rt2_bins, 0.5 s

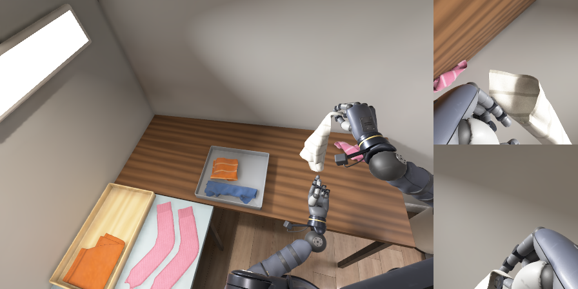R 607 14 450, 76 31 -57, 56 11 82, 0, tips 16 40 124, 16 54 125, 7 45 63, -10 43 56, -22 42 51. L 502 17 191, 60 -5 80, -80 5 60, 8, tips 15 -30 124, 15 -64 126, 6 -43 75, -10 -40 66, -22 -39 59. Base. Camera 54 213 972, 58 24 -78, 21 -97 -14

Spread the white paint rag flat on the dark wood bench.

0 128 130 129 129 129 119 255 128 128 128 128 128 128 128 128 128 128 128 128 128 128 128 132 128 127 126 132 144 232 128 128 128 128 128 128 128 128 128 128 128 128 128 128 128 128 128 128
